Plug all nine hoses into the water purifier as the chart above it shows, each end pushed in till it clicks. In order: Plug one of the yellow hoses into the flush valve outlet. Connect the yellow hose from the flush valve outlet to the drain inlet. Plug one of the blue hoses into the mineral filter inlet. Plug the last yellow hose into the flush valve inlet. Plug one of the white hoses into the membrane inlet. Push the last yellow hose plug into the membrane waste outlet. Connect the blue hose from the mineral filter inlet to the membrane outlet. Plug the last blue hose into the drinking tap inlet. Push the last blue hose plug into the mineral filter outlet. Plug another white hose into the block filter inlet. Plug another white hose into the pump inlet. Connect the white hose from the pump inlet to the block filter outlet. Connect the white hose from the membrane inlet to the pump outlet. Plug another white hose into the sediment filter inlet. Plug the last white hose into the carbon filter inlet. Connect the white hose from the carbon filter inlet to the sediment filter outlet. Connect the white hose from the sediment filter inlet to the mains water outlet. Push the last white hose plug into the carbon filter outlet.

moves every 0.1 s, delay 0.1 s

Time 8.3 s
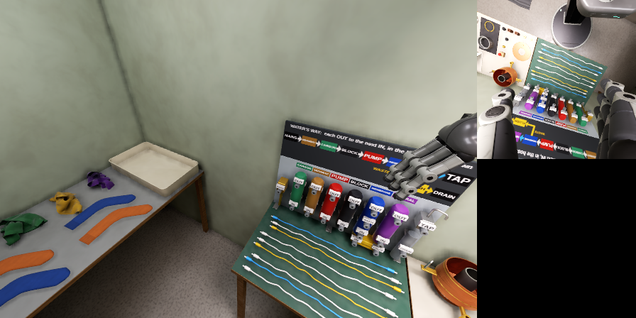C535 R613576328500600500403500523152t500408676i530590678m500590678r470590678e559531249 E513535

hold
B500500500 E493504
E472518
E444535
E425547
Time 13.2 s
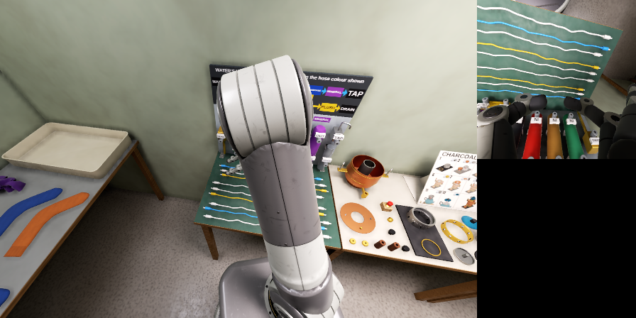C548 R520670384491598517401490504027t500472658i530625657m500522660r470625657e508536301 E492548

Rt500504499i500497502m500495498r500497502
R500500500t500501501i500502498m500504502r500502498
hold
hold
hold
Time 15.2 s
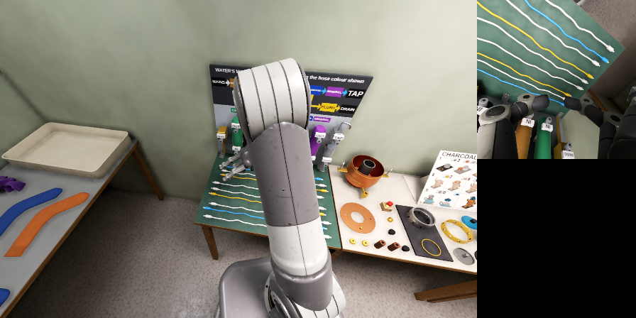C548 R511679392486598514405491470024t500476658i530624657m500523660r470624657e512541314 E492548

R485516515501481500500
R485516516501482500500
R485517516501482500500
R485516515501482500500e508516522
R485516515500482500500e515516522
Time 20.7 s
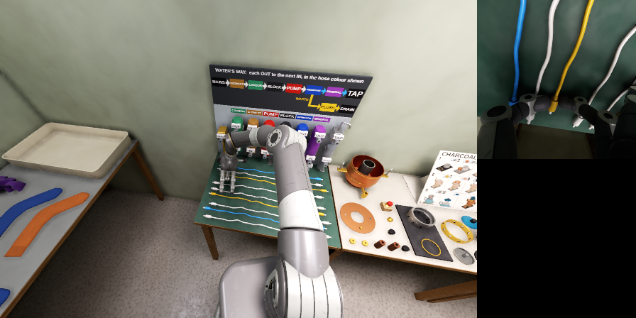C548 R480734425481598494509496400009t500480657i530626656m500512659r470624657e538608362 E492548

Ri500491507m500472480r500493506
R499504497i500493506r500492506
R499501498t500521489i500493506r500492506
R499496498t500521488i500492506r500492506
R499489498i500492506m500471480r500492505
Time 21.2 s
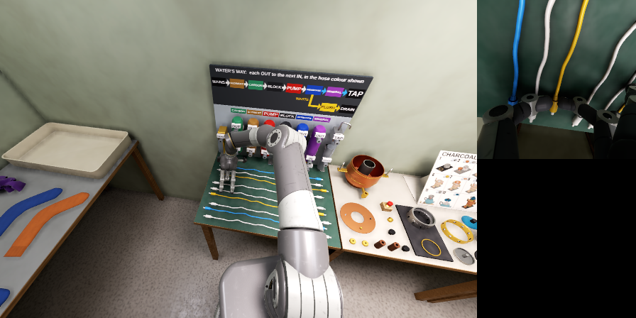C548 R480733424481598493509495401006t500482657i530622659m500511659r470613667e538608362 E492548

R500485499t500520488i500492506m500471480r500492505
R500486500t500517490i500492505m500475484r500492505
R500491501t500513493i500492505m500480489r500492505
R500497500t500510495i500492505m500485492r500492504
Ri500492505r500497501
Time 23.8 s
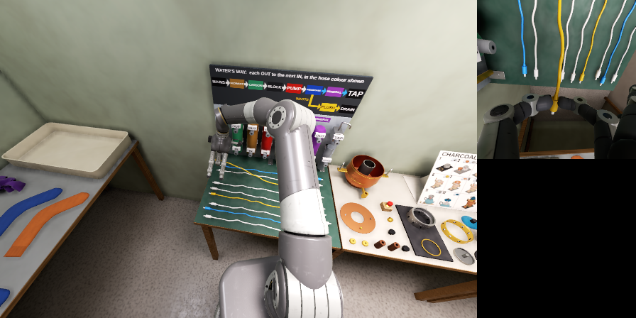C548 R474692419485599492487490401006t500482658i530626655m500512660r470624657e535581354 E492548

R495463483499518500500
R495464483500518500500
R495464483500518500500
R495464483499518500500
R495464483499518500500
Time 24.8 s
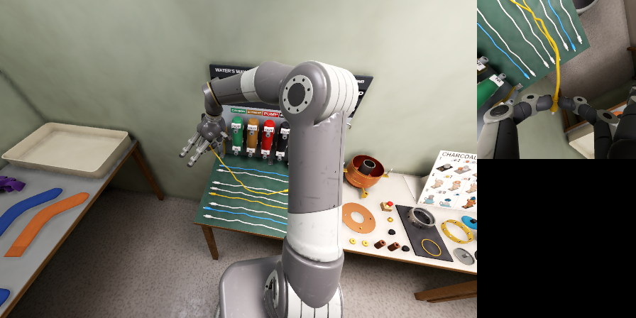C548 R469651401483598504426490433006t500482658i530626655m500512660r470624657e534546325 E492548

R508451495499513500500
R514450501499510500500
R519451506499507500500
R522452509499504500500
R523453511500503500500
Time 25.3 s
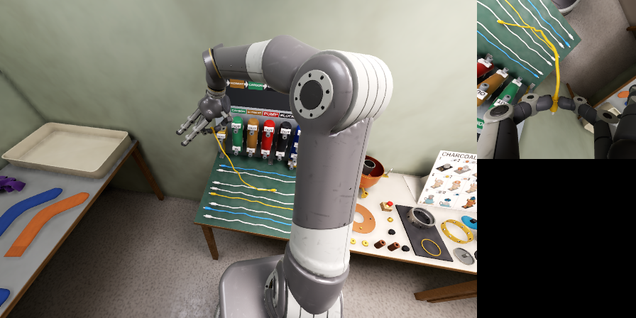C548 R475624400483598507414489450006t500482658i530626655m500512660r470624657e534536311 E492548

R523454512500503499500
R523454511499503499500
R523454511499503500500
R526457511500504500500
R534467510500506499500
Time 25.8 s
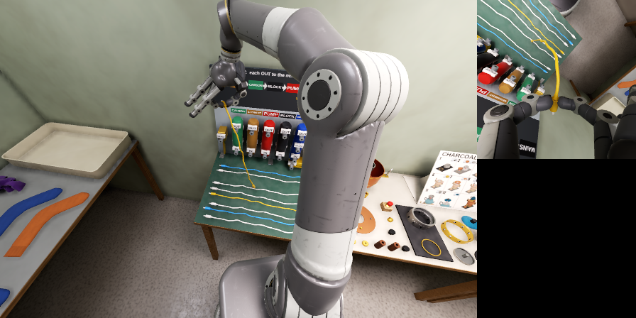C548 R488598406483598508411489456006t500482658i530626655m500512660r470624657e536535308 E492548

R540481509499508499500
R542503506499509500500
R543523503500509500500
R541533500500509500500
R538536499500509499500
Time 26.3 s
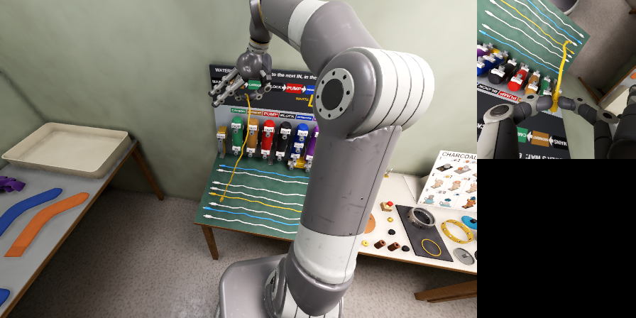C548 R510598409485598510405489470006t500482658i530626655m500512660r470624657e540534306 E492548

R538537499500509499500
R538537499500509500500
R538536499500509500500e512501498
R537536499500509500500
R537537499500509500500
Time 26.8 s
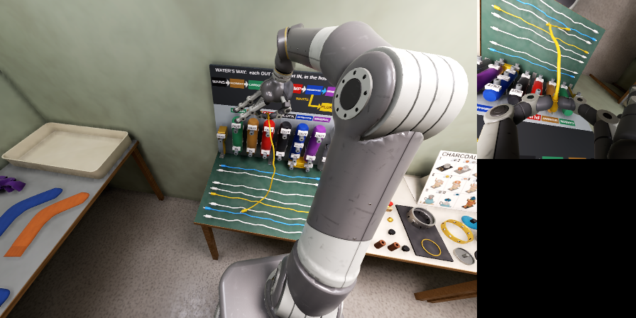C548 R531618409487598512401489487006t500482658i530626655m500512660r470624657e546533303 E492548

R537537499500509500500
R538537499500509499500
R538536500501509499500
R537536499501509500500
R538536498500509500500
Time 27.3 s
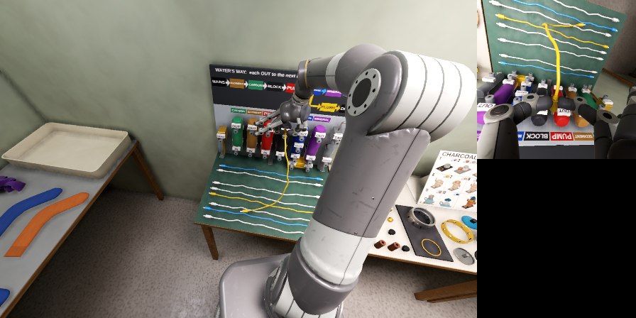C548 R552639408490598515401489504006t500482658i530626655m500512660r470624657e552535306 E492548

R538536499500509500500
R537538499500509499500
R535539499500509499500
R532540499501508500500
R529542498501507500500
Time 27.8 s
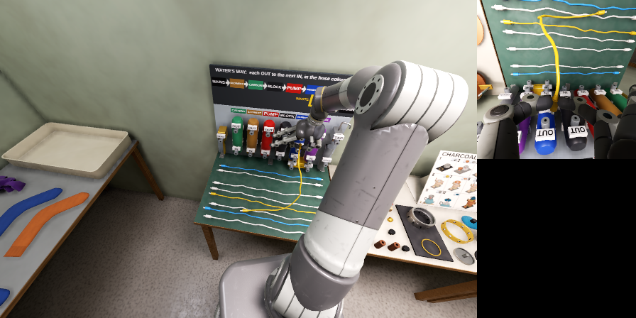C548 R572660408492598516403489521006t500482658i530626655m500512660r470624657e561541313 E492548

R526545497500506499500
R520548497500505499500
R517549497501504500500
R515549496501503500500
R515549496501503500500
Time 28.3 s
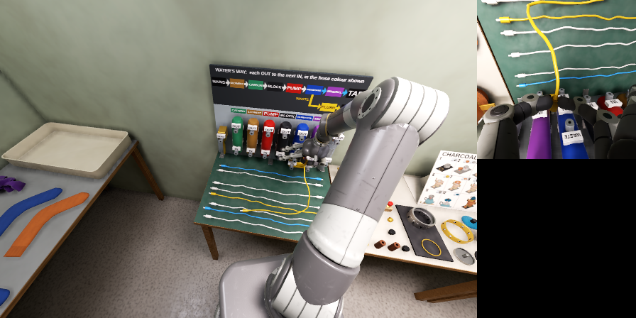C548 R585686406494598516406489531006t500482658i530626655m500512660r470624657e570552322 E492548

R515550498501500500500
R517550501501497500500
R519547504502492502500
R520544507502487503500
R520539510503483503500
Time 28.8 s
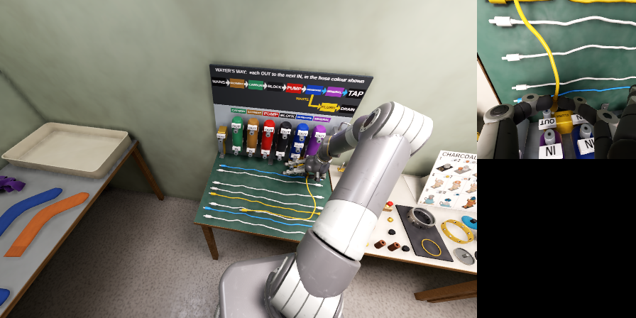C548 R594713407490598517404486524006t500482658i530626655m500512660r470625657e583569331 E492548

R517532514503483503500
R512520516502490502500
R506511516501496501500
R502505511
R500502505
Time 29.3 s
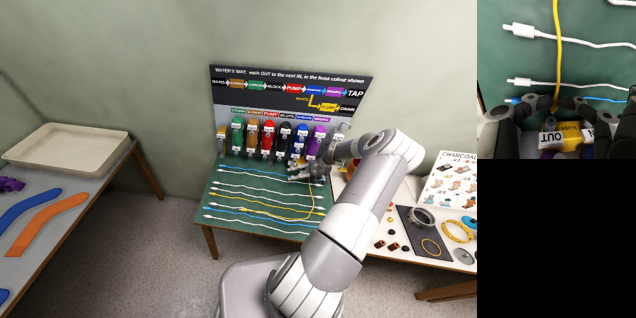C548 R601726414483597517402482504006t500482658i530626655m500512660r470625657e596589333 E492548

R501500502
R500500501
hold
hold
hold
R500498504501500497500
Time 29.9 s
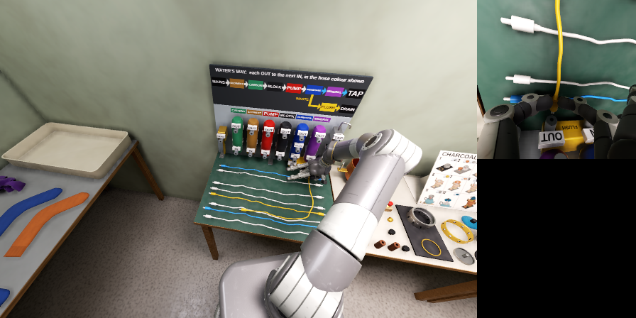C548 R601726415483597517402482504006t500482658i530626655m500512660r470625657e596591334 E492548

R501497508501500495500
R500498508
R501500507
R502501505
R501502504
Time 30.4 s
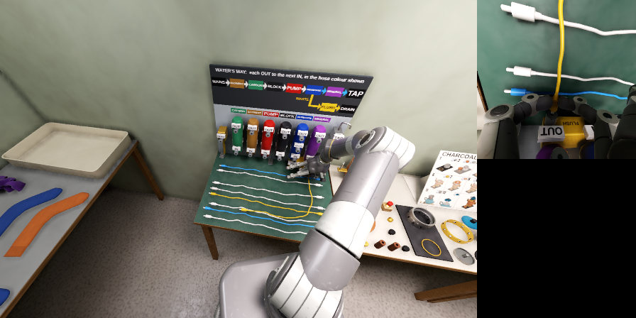C548 R601726419487598518401486504006t500482658i530626655m500512660r470625657e593590337 E492548

R499502503
R499502503
R500500503
R501499503
hold
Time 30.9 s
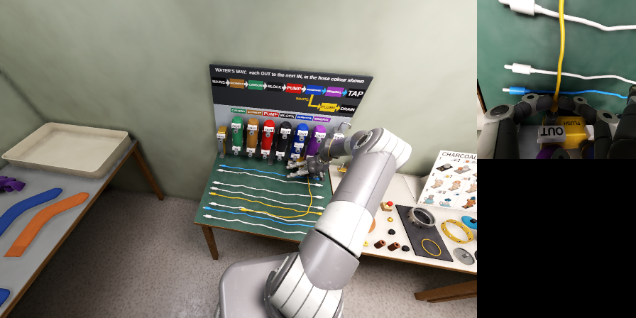C548 R601727420487598518401486504006t500482658i530626655m500512660r470625657e592592338 E492548

hold
hold
R500499502
R500499503
R500499505
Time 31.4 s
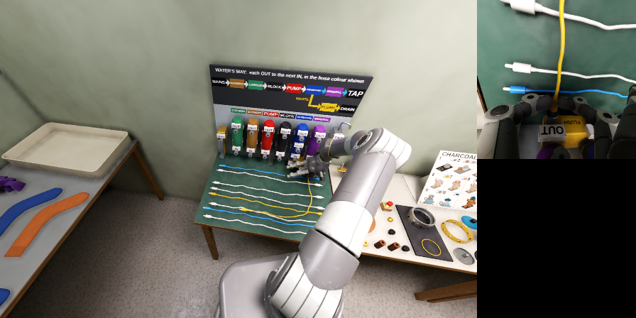C548 R601727421487598518401486504006t500482658i530626655m500512660r470625657e592592338 E492548

R500498506
R500498507
R501498508
R500499507
hold
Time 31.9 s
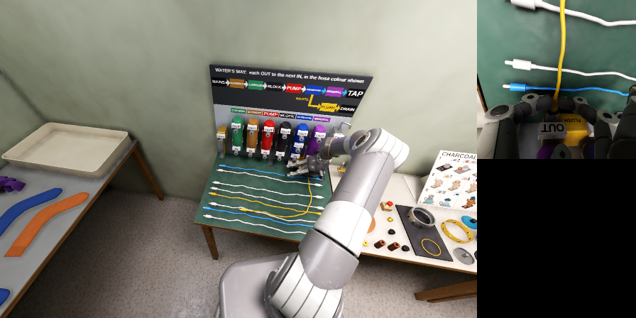C548 R602726422487598518401486504007t500482658i530626655m500512660r470625657e592593339 E492548

hold
R500499502t500508496m500488494r500502498
R500500500501500500500t500503499m500496498r500501499
R499502497504504500500t500499500m500501500r500501500
R499504495508508499500t500498500m500502500
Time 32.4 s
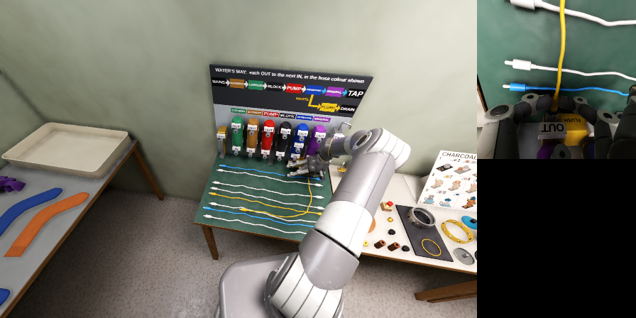C548 R602726422487597519401486505008t500481659i530626655m500513660r470624657e592593338 E492548

R499505493509510499500t500497499m500502499r500501499
R499506492508510500500t500496499m500503499r500499502
R500503496505506500500t500494500i500499501m500507500r500500501
R500501499t500497500
Rt500499500
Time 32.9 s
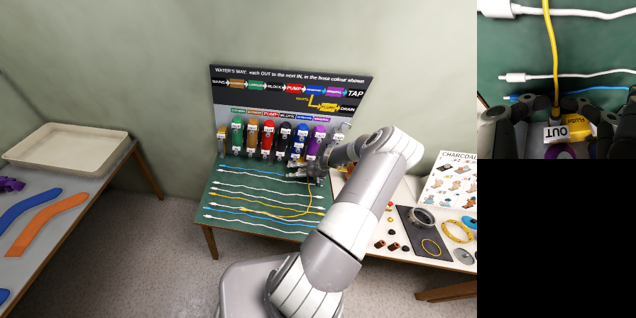C548 R601728420492594533403486517017t500477658i530626656m500517659r470624657e594588334 E492548

R499500499500500500500t500501500m500501500r500501499
hold
R500500500t500506500m500496500
Rm500495500
Rt500505500m500495500
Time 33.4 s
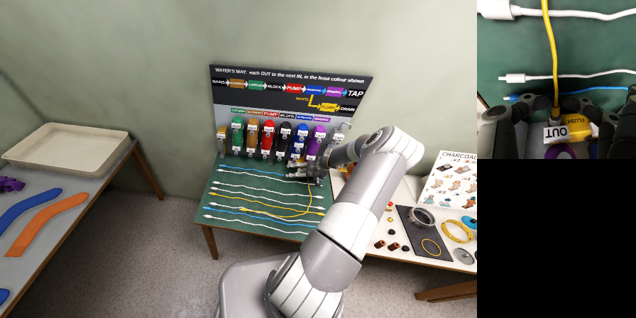C548 R601728419492594533403486517017t500478658i530625656m500519660r470624657e595588334 E492548

Rt500504500m500495500
Rm500495500
Rt500503500
Rt500501498i500499501m500496498
Rt500505496i500494505m500490494r500494505
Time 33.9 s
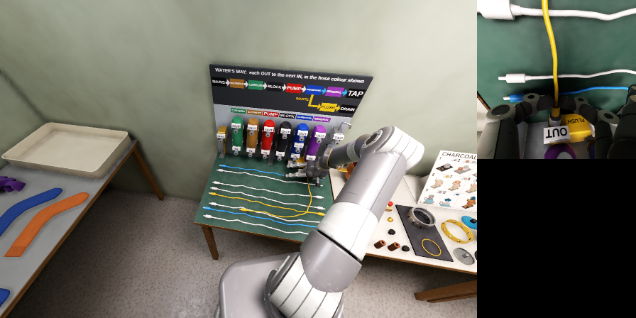C548 R601728419492594533403486517007t500483658i530625656m500513660r470624657e594588334 E492548

Ri500493506r500493506
R500499502t500506497i500493506m500491495r500492506
R501498505t500505498i500492506m500493496r500492506
R501497508i500492506r500492506
R501496512t500505498i500492506m500491496r500492505
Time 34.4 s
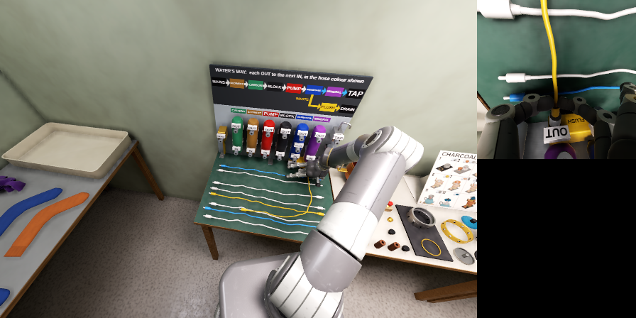C548 R601728420492594533403486518003t500484656i530615665m500511658r470614665e594588334 E492548

R501495516t500506498i500492505m500490496r500492505
R501494519t500506497i500492505m500489495r500492505
R501494522t500507497i500493504r500492505
R501494522t500508497i500493504m500488494r500492505
R502493523t500508497i500494503m500489494r500492505
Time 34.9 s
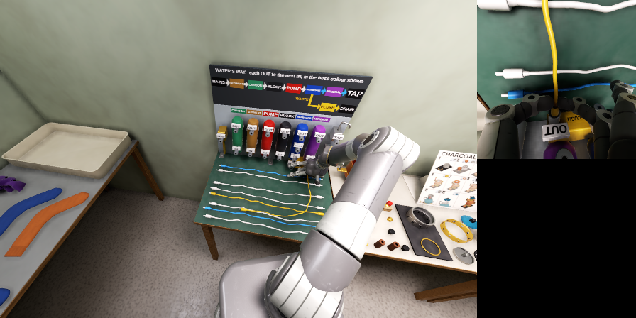C548 R601728423491594532403485518003t500484657i530604672m500510659r470607670e594589336 E492548

R502493521t500507497i500495502m500490495r500492505
R501496511i500496502
R501499502i500496502r500493504
R501500498t500507497m500491495r500494503
R501501496t500506498m500492496
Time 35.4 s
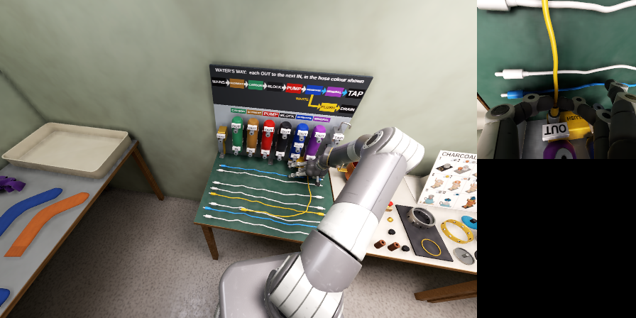C548 R601728421491594534403485518003t500483657i530596676m500510659r470606671e595589334 E492548

R501501496m500493497r500493504
Rt500505498m500494497r500492504
Rt500505498i500499500m500495497
Rt500504499i500501499m500496498r500493504
Rt500503499i500505497m500497499r500494503
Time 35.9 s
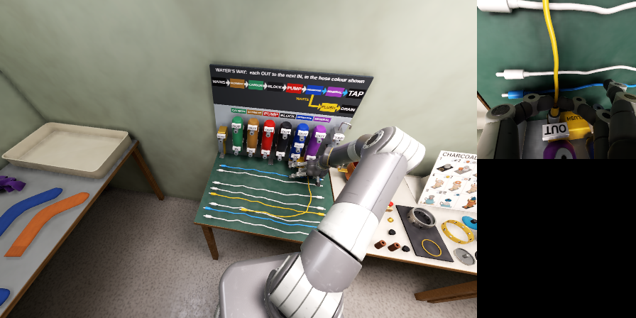C548 R601728421492594534403485517003t500484658i530594677m500510660r470606670e595588334 E492548

Ri500509495m500498499r500498501
Rt500502499i500510495r500499500
Rt500500499i500512494m500501499r500504497
Rt500495500i500514491m500507500r500509494
Rt500491501i500516489m500510500r500511493
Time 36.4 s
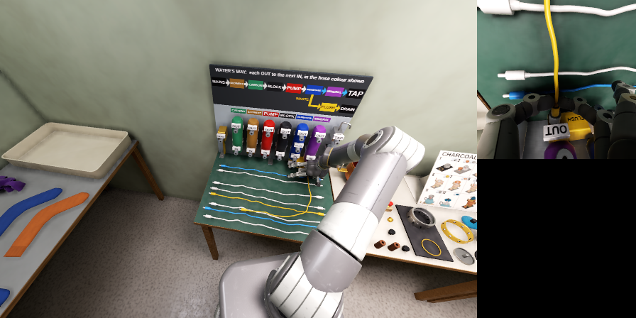C548 R601728420492594533403485517005t500484658i530609669m500512660r470609668e595588334 E492548

Rt500492500i500514489m500509500r500512492
Rr500509492
hold
Rr500504496
R499498499r500505496
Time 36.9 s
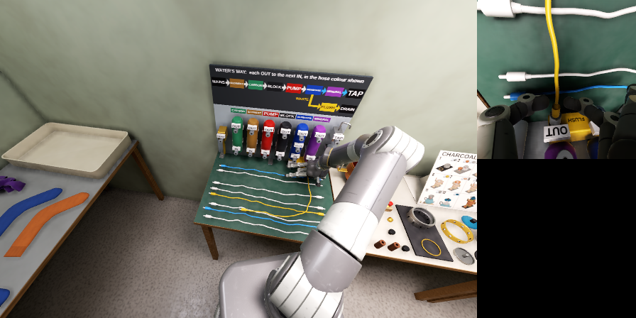C548 R601728420492594533403486517023t500476657i530624657m500522660r470620661e595588334 E492548

R498489493500499500500
R496480487500497500500
R488478482499491500500r500501499
R477483479498485500500
R470489480498482500500
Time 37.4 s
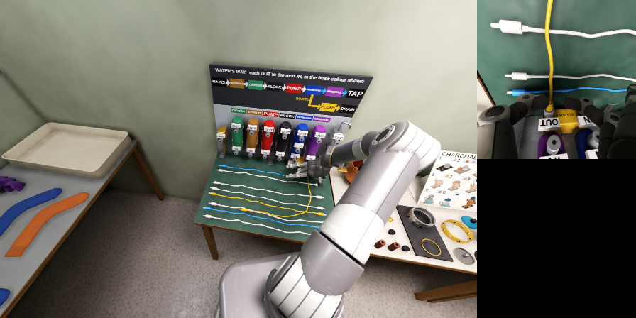C548 R597720414489594531401486508024t500475658i530624657m500522660r470625657e595581330 E492548

R467492481498482500500
R466495481498482500500
R464498482498482500500
R464499483499482500500
R463499483499482499500
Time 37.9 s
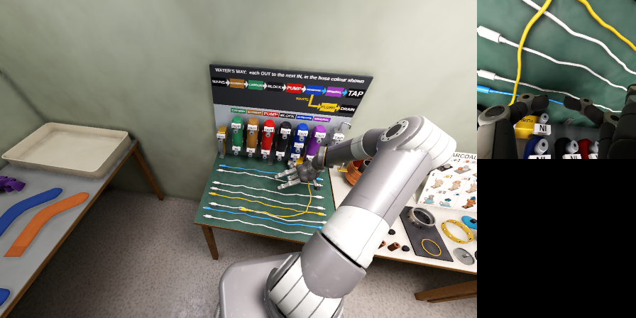C548 R580717404481595524403487477024t500475658i530624657m500522660r470625657e594574325 E492548

R463500482498483499500
R462500483498483499500
R462501483498482499500
R462501483498482500500
R462501483498483500500e485495509
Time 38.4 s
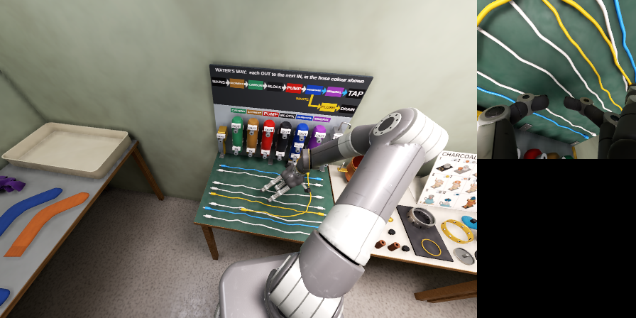C548 R558717393477596514418488444024t500475658i530624657m500522660r470625657e589571327 E492548

R462501483499483499500e482494510
R462501483499482498500
R462500483499482499500
R462500483499483499500
R463501482499483499500
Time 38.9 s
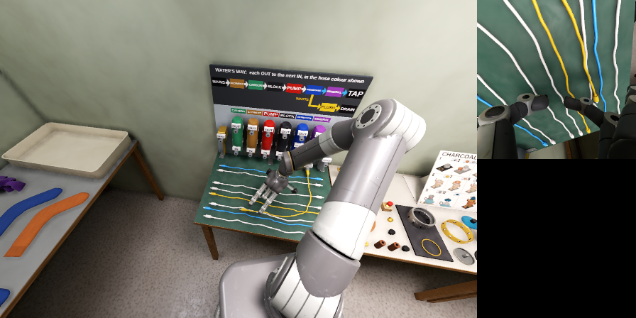C548 R537718383476597504441489420024t500475658i530624657m500522660r470625657e580568332 E492548

R462501483499482499500
R462501483499482498500
R462501483500483498500
R463501483500484499500
R472500487500487499500
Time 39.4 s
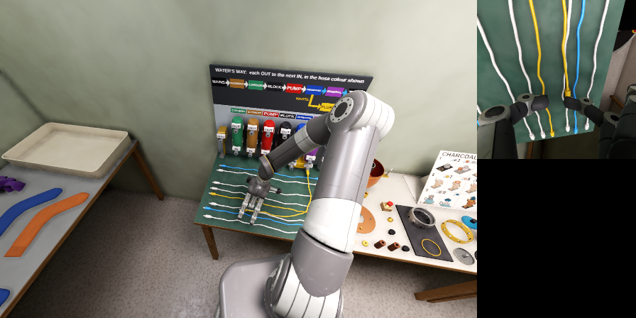C548 R516719373479598495471489405024t500475658i530624657m500522660r470625657e567567338 E492548

R483500493500491499500
R491500496
R496500498499498500500
R498500499
hold
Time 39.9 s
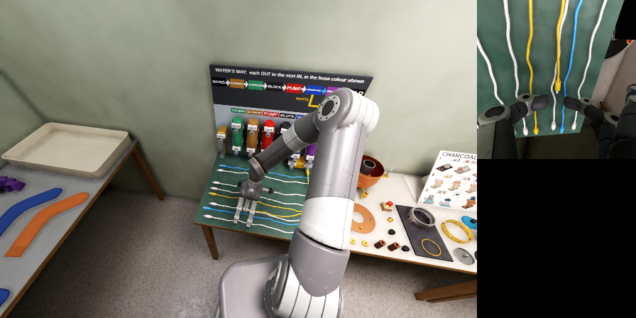C548 R509719370481598492482489402024t500475658i530624657m500522660r470625657e561567341 E492548

hold
hold
R500509496
R500520491
R499525491500501500500
R500523493500500500500
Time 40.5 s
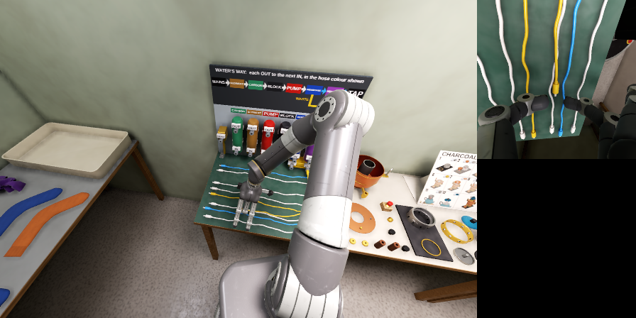C548 R508723368481598492483489402024t500475658i530624657m500522660r470625657e559569343 E492548

R501518496501496500500
R500512497501493500500
R499506493500494500500
R499502488
R499499485
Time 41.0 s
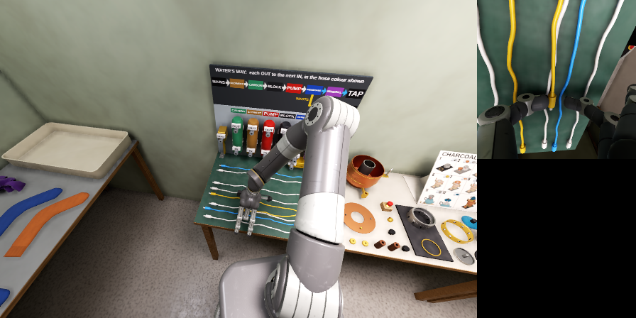C548 R508732365481598491489489401024t500475658i530624657m500522660r470625657e557575347 E492548

R498499484
R498500485
R498500487
R500500497
R502500509
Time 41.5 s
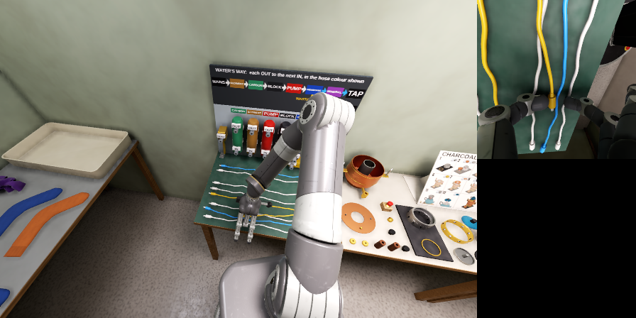C548 R507732357481598491490489401024t500475658i530624657m500522660r470625657e552572347 E492548

R503500515
R503500514
R501503507
R500507499
R500508498
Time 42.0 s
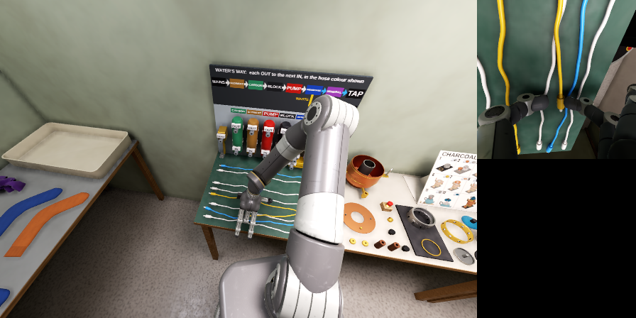C548 R508732362481598491490489401024t500475657i530624657m500522660r470625657e556574348 E492548

R500509497
R500509497t500499503
R500508496t500499504
Rt500499505
R500508496
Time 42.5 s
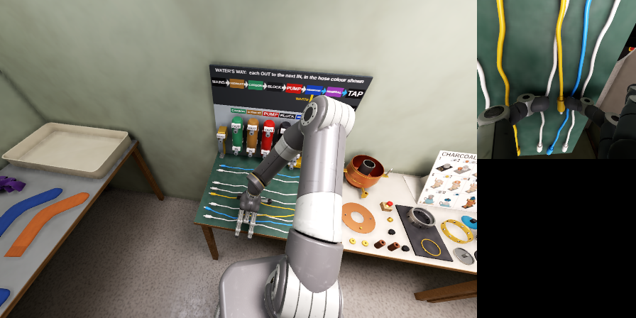C548 R508733363482598493490491401024t500476655i530624657m500523660r470625657e554575348 E492548

Rt500498506
Rt500498507m500499501
Rt500497507
Rt500497507
R500508495t500496507
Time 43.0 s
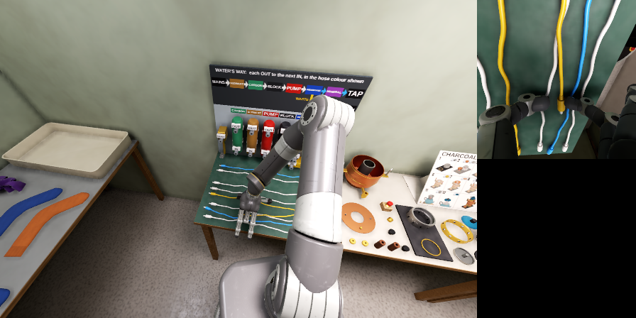C548 R508733363482598493490491401023t500477656i530624657m500523660r470625657e554574348 E492548

R500503495
R499499495t500495507
R499500492
R498502490
R497503491t500498502
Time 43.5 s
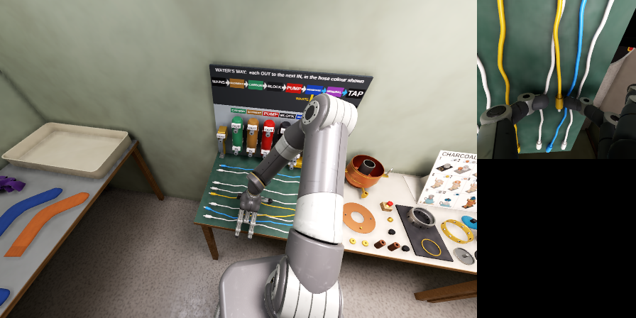C548 R508731362482598493490491401025t500474661i530624657m500522660r470625657e554573347 E492548

R497505494t500500501
R498510496t500501500
R499514496t500502499
R499513495t500502500
R499511494
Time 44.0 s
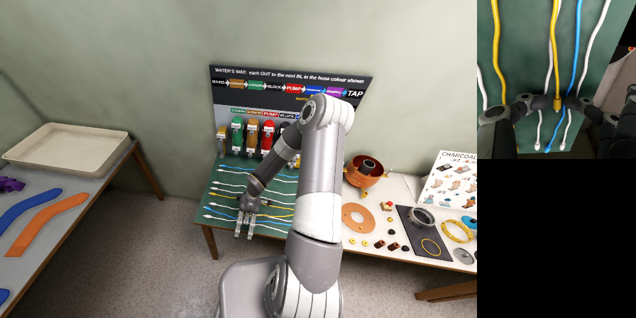C548 R508732361482598493490491401025t500474658i530624657m500522660r470625657e552573348 E492548

R499510493t500501503
hold
hold
Rt500498502m500495500
hold
Rt500498502m500495500
